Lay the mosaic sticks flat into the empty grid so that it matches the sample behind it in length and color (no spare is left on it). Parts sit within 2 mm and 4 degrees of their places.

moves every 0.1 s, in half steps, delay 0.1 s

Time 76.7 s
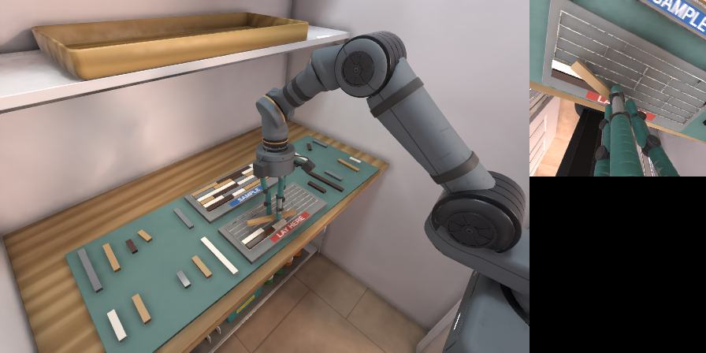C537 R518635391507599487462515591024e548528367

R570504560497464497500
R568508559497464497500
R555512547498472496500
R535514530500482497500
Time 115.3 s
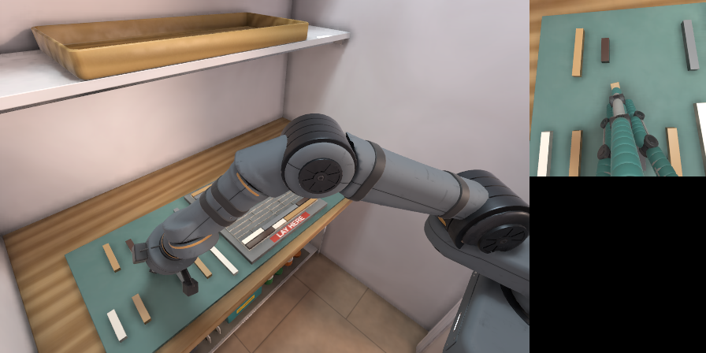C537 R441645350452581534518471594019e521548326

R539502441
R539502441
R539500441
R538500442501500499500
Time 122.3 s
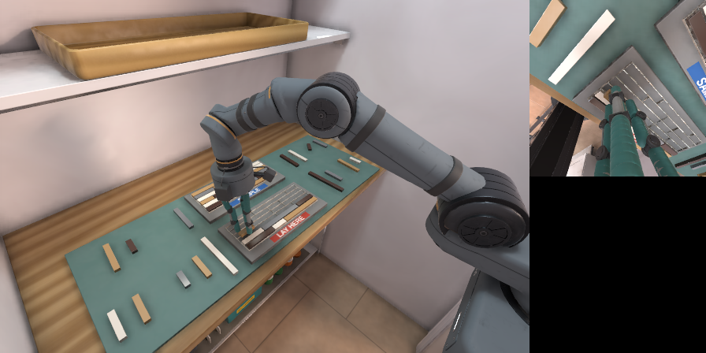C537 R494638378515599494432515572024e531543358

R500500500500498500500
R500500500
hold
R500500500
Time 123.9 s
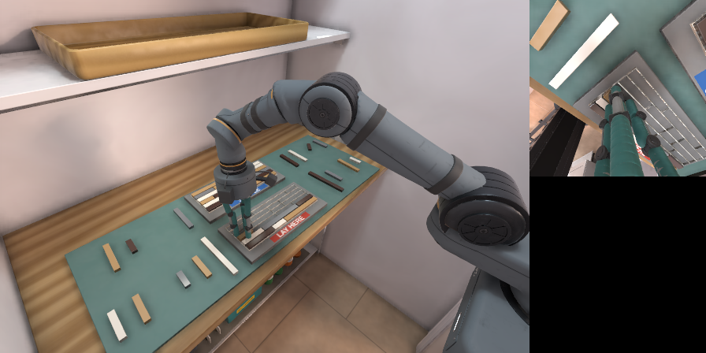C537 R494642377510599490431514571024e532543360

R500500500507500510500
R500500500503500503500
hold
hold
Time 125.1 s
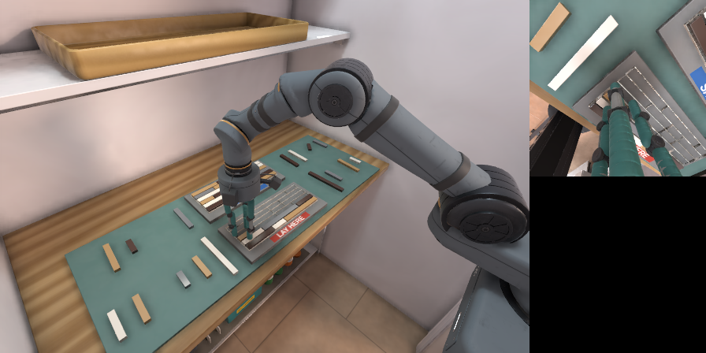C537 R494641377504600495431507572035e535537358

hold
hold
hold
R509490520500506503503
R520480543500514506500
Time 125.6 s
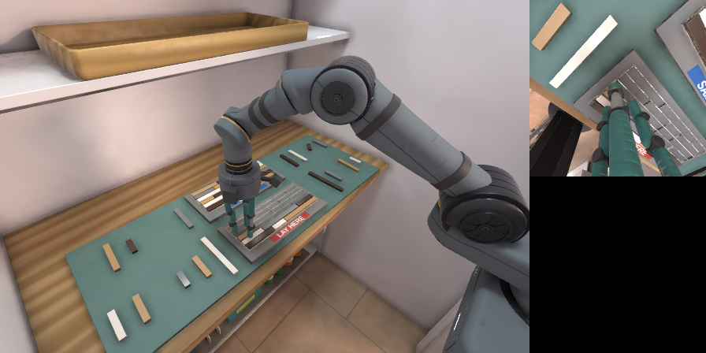C537 R494640377504600495431507572035e536536358

R535482571500524508500
R542490587500530508500
R545496592500532508500
R545498592502532510500
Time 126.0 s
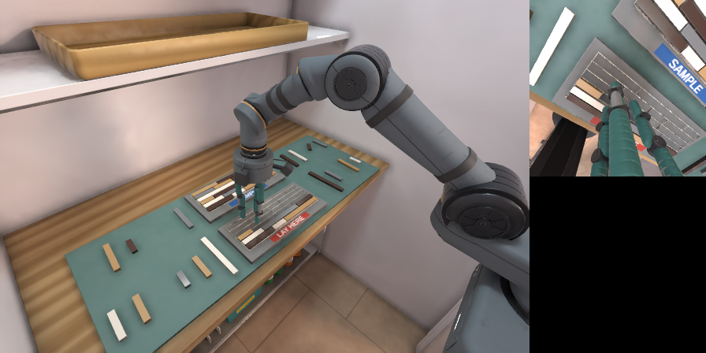C537 R501636391498600495443503582038e544533366

R545498595502532510500
R545498592502532510500
R544502594505532510500
R545502595505532510500
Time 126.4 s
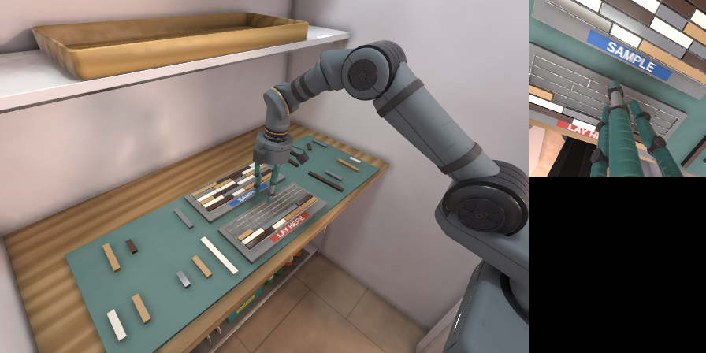C537 R511636412490599498465499594038e554533378

R545500595505530510500
R547500596506532508500
R545502595507532510500
R544502594507532510500
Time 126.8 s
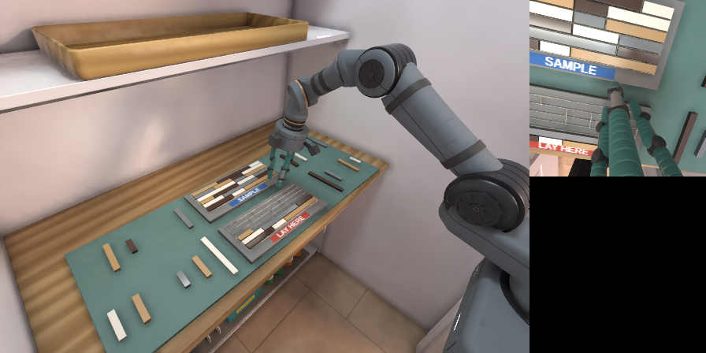C537 R521636433483599504489494599038e563536388

R547502593507532507500
R545502595509532505500
R547504596510532507500
R545508592510530507500
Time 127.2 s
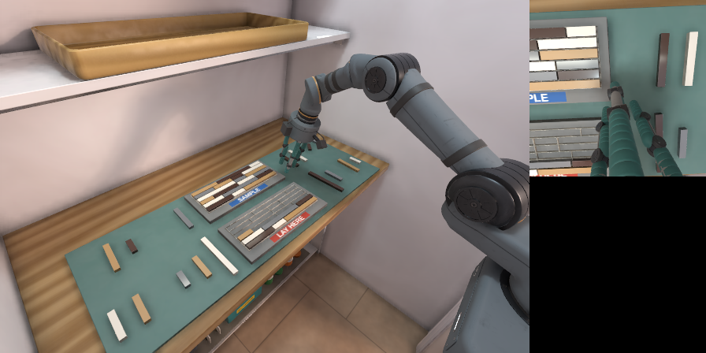C537 R531636454480597514514489598038e571542396

R536512573509524505500
R521514548506516503500
R508508524504508501500
R502502507
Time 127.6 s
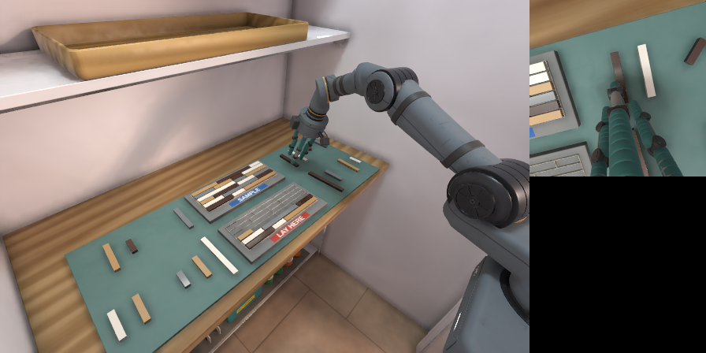C537 R539639470480595522533486593038e576551402

hold
hold
R492516512
R486530520500498500500
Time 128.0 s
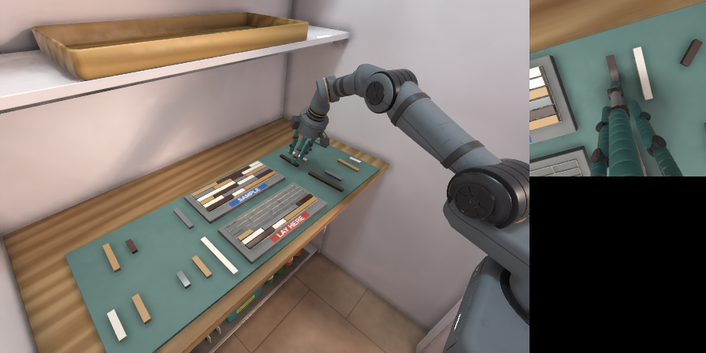C537 R539639471480595523534485593038e576551402

R489530514
R497520506
R500512500
R499508499501500501491
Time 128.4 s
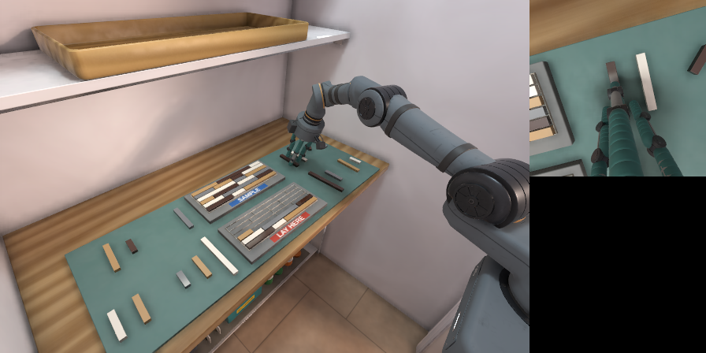C537 R537645473480595523533485593038e575561404

R500506500
R501502499500500500475
R504502496
hold
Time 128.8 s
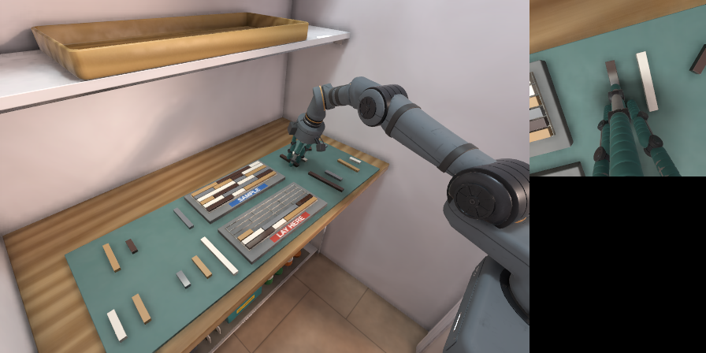C537 R538646473479595523533485593026e575560404

R503502497
hold
hold
hold
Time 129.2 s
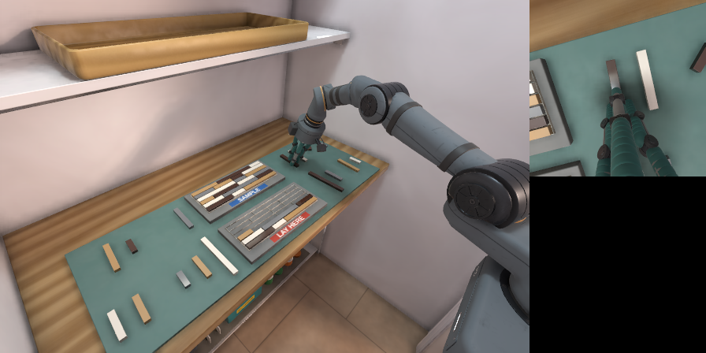C537 R538646473479595523533485593019e575559404

R502498483
R505496466
R506494447
R509496435
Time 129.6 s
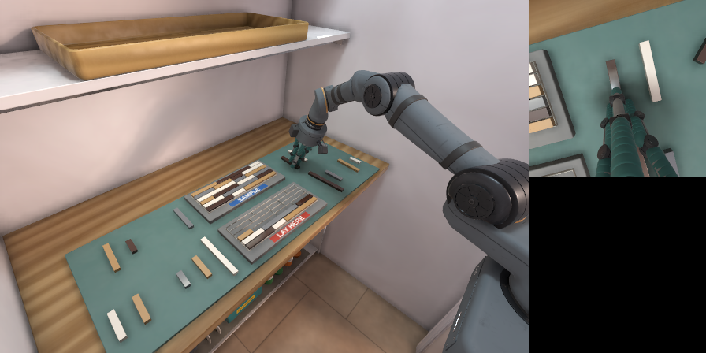C537 R539646468479595523533484593019e575553402

R512498429
R512500432
R514504444
R514506461499500499517
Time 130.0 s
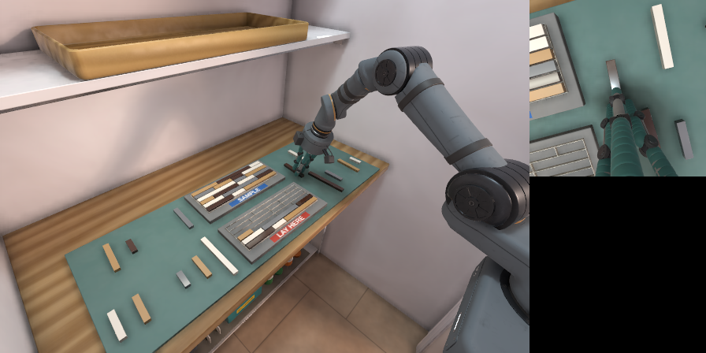C537 R541645453479595524533484593019e575538396

hold
R499500499
hold
R500498500
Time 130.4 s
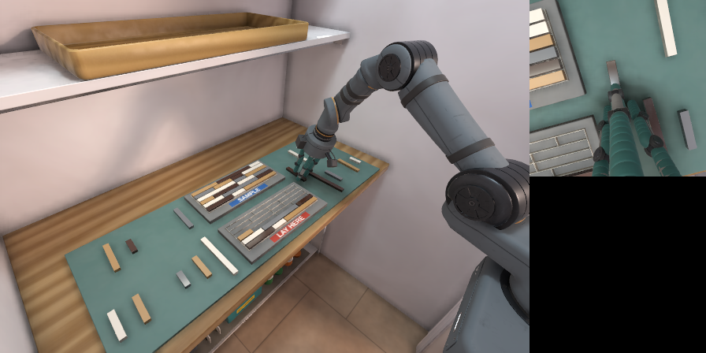C537 R542645450479595524533484593035e576535394

R501488501
R500478500499500499500
R499474501496506499500
R499476504493512496500
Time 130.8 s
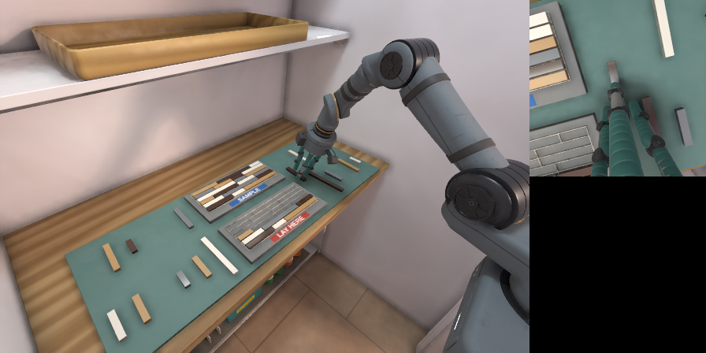C537 R542642450480595523534485593036e576534393

R502486504490520493503
R500494506488526492500
R499496507487526490500
R500498506487526490500
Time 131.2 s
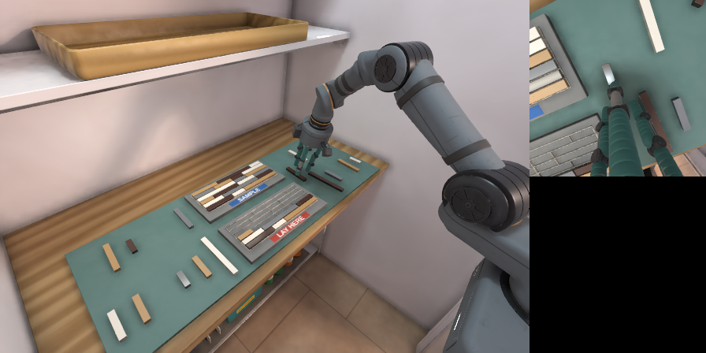C537 R542639451488598518548490587039e573535393

R500500506487528493500
R499500507487528493500
R497500506486528495500
R497502506486526495500
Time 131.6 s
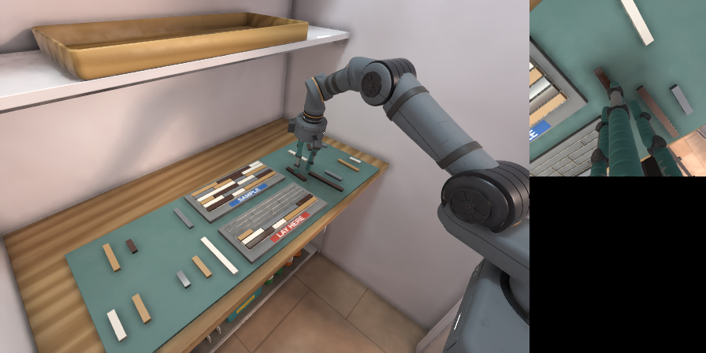C537 R542639453496600509565496576039e570544396

R499502504489520497500
R499502501493514499500
hold
hold
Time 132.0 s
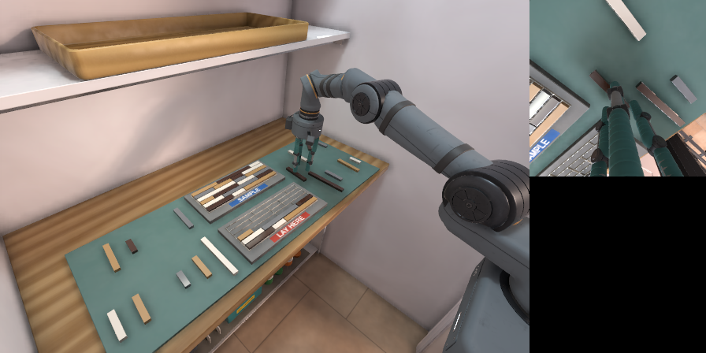C537 R542639453499600502575500566039e569556400

hold
R504520496497502500500
R508538491496504499500
R507534496497504497500
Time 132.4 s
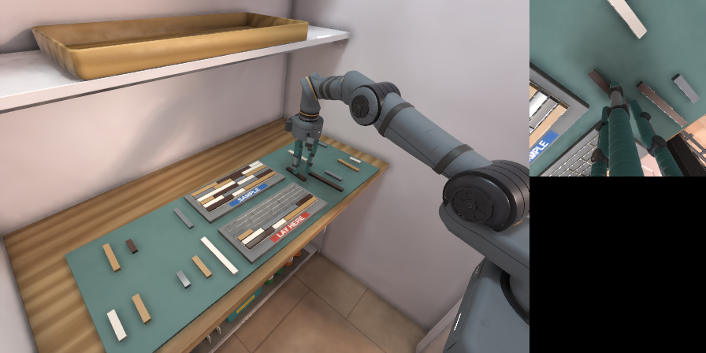C537 R543642453499600500575501566039e568558400

R501518499499502499480
R499506499
hold
R499500499
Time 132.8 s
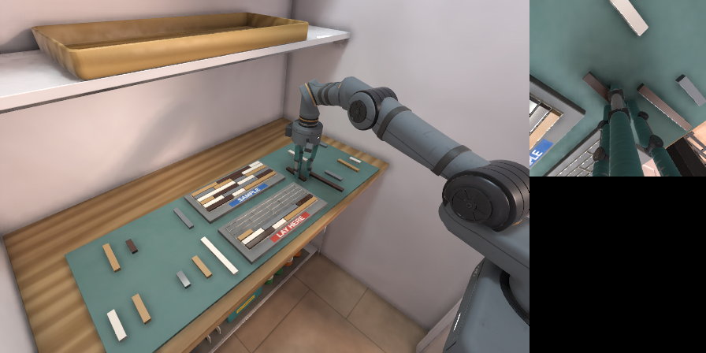C537 R543646452500600499576501565027e568561401

hold
hold
R499490499
R497478497
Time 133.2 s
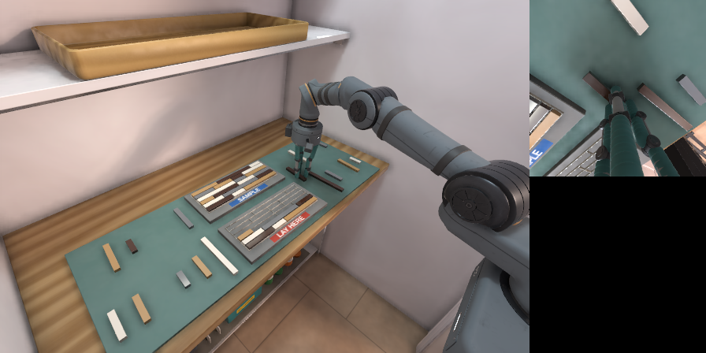C537 R543646452500600499576501565024e568561401

R495462490500492500500
R491454480499484501500
R484462468499476501500
R478478460497468500500
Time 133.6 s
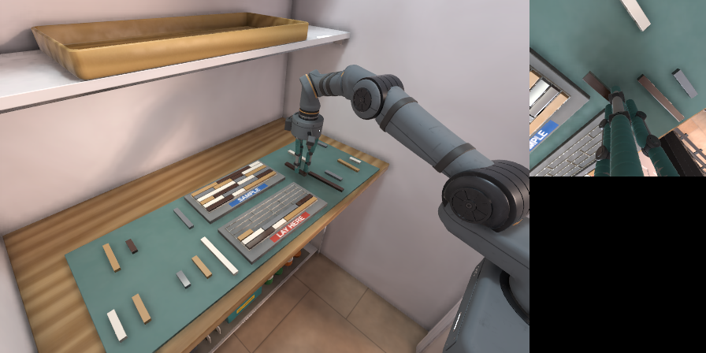C537 R541637449499600499571501571024e568553399

R475488454496464502500
R476492455496464502500
R478496457496464502500
R476498455494466500500
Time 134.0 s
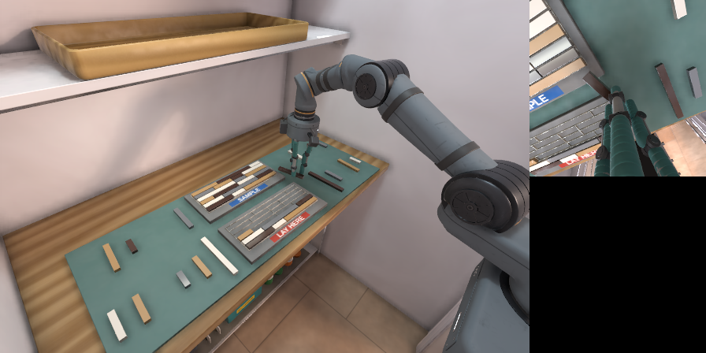C537 R536635439499600497548503587024e565544394

R475498454494466500500
R475498454497464500500
R478500457497464500500
R476500455494466500500
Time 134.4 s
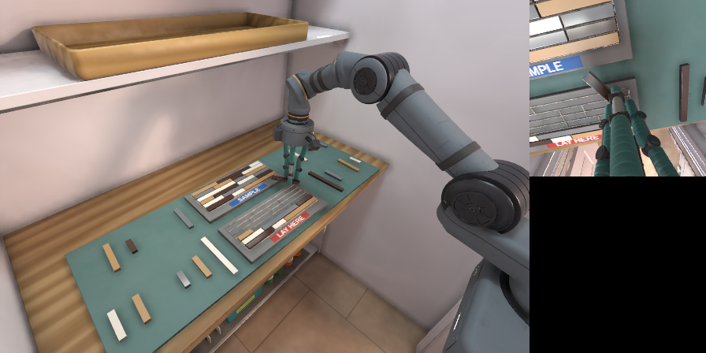C537 R530635429500600494523506597024e562540389

R476500455494466500500
R476500455497464500500
R478500457497466500500
R476498455496466499500
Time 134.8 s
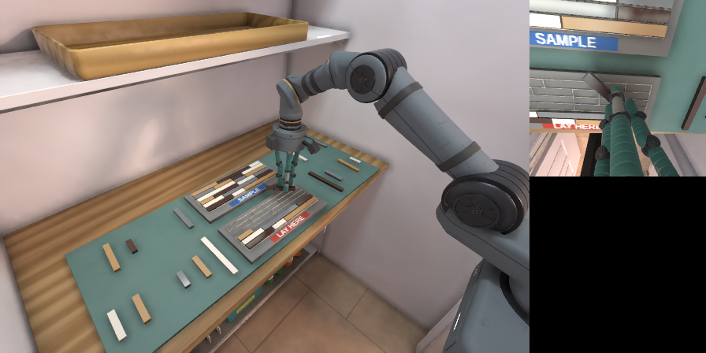C537 R525635419502600492496508600024e558538385

R478500457496464499500
R476500455497464497500
R476500455497466497500
R476502455496466499500
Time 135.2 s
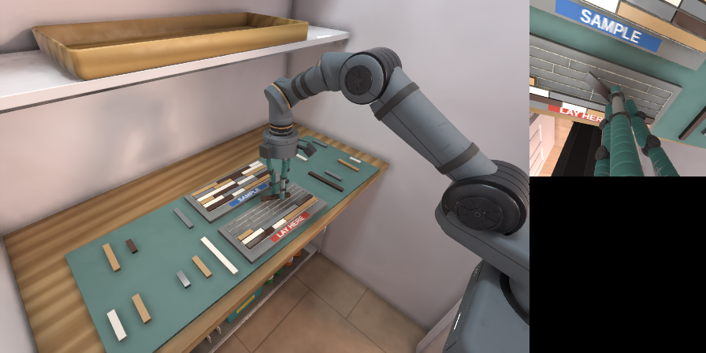C537 R520635410506599490469511595024e553537380

R476502458496466499500
R476502455497464497500
R476506455499464499500
R478508457499466499500
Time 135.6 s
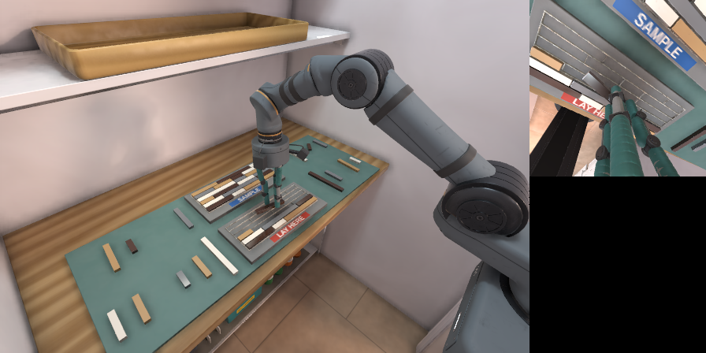C537 R514635400510599490445514582024e548537375

R482512469499474499500
R490514479499482499500
R495510490
hold
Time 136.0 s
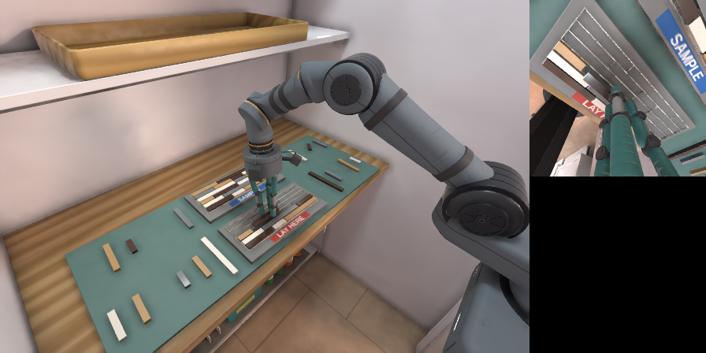C537 R511638394513599492431515571024e544537370

hold
hold
R500508500
R501514499
R503516497
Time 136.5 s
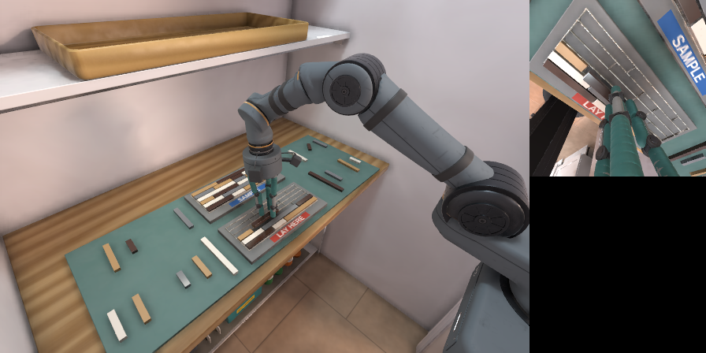C537 R511639394513599491432515571024e543538370

R501512496
R497506494
R493502496
R494502497497500503500
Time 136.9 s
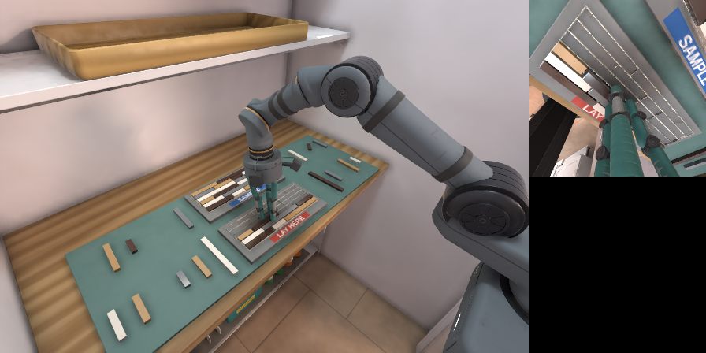C537 R511641393513599491432515571024e543539370

R499504501496500504500
R496502504
R496502504499500501500
R499500501506500505500
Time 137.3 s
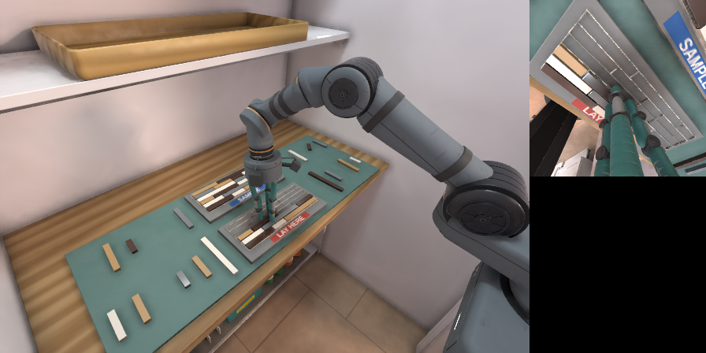C537 R510642393511599489431515571024e543540371

R501500501513500512500
hold
R500500503503498503500
hold
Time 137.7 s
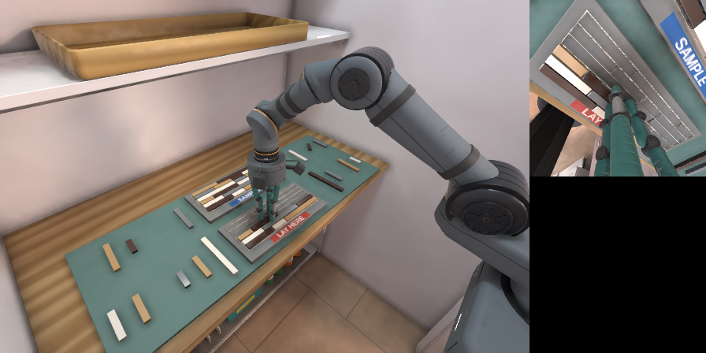C537 R511642393505600495431507572024e546535369

hold
R499502501501500501511
hold
hold
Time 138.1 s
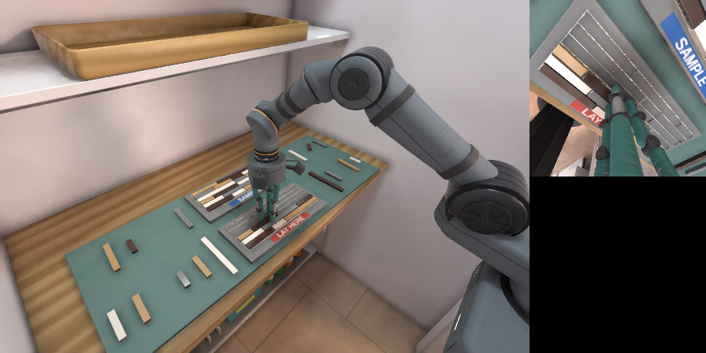C537 R511642393505600495431507572025e546535369

hold
R501500499
R501492499
R500484500
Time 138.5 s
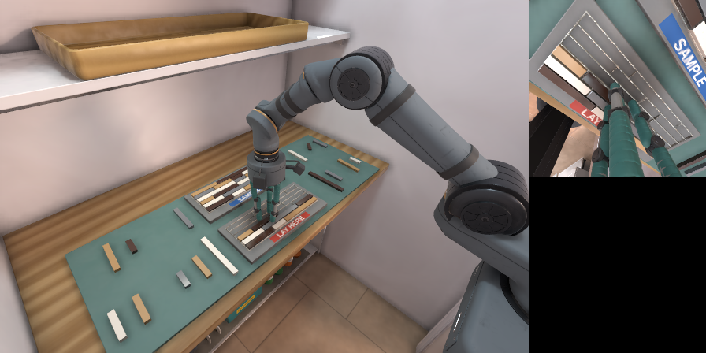C537 R510642393505600495431507572035e546535369

R500486500
hold
hold
hold
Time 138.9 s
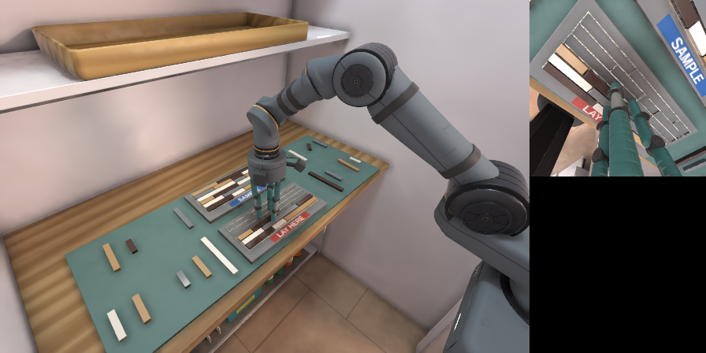C537 R511640393505600495431507572035e547533369

R485490483499506501503
R469480466499512504500
R450482445500520508500
R437490430500526511500
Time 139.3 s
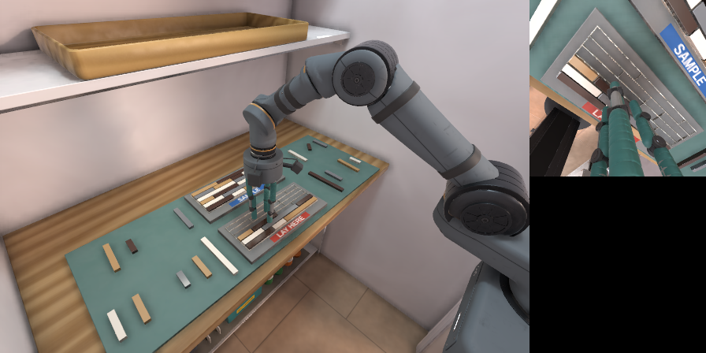C537 R506637388502600495435505576038e546532366

R433496423500528511500
R431496424502528513500
R433498426502528513500
R431498424502528513500
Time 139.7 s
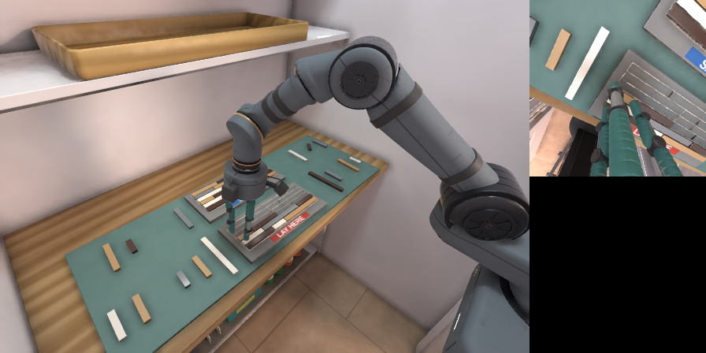C537 R491636371492600496453500588038e541529356

R431498424503528511500
R433500426503528511500
R433500426505528513500
R433500426505528513500
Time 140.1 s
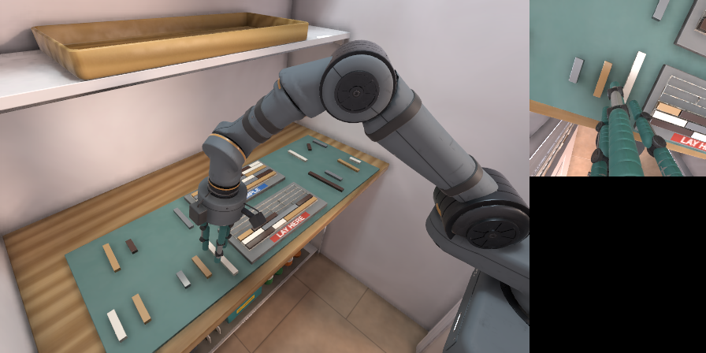C537 R476636354483599501473494596038e535528343

R433500426506528511500
R431500427506528511500
R431500427507528513500
R431500427509528511500
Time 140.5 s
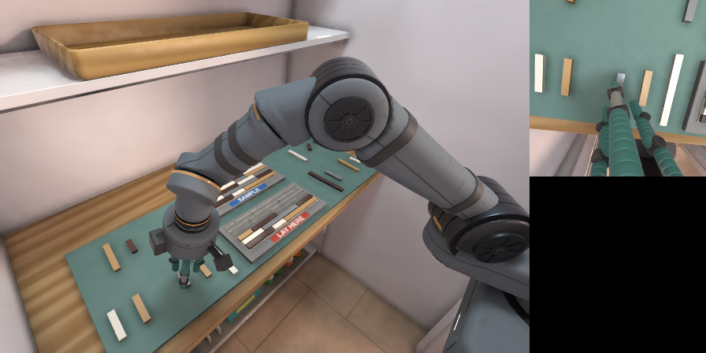C537 R461636338476597509495489599038e527531328

R433500426509528511500
R433502426510528510500
R433504428510528510500
R436506431510528510500
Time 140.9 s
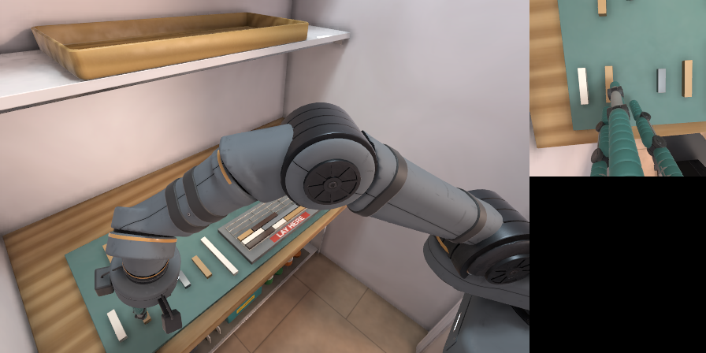C537 R446636321473594521517484597038e519538311

R450510445509522508500
R466512463506514505500
R483508486
R494504497501502501500
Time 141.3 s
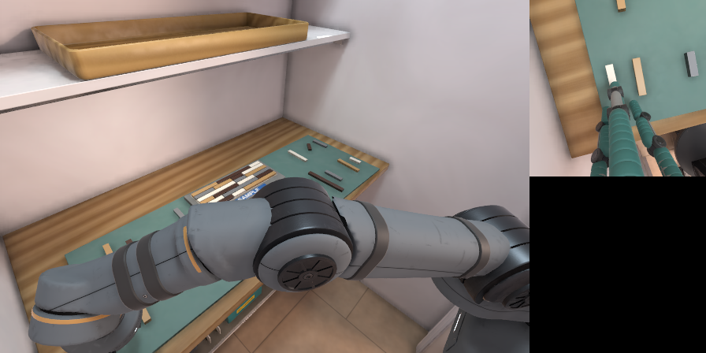C537 R436638310473592529532480593038e512552297

R499500501501500501500
hold
R497502500
R489516509
